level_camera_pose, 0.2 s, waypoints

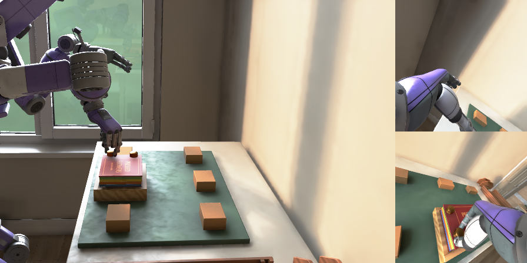R -253 516 1344, 0 100 1, 80 1 -60, 10, tips 15 29 124, 15 63 125, 7 45 63, -11 43 56. L -300 315 1740, 62 45 -64, -72 0 -69, 96, tips 15 12 123, 21 -106 124, 4 -106 125, -13 -107 122. Base. Camera 625, 1 31 95, 100 -5 0
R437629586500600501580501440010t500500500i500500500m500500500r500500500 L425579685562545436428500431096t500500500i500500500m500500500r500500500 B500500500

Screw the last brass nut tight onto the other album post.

R437629586500600500543500410000t503516495i502485495
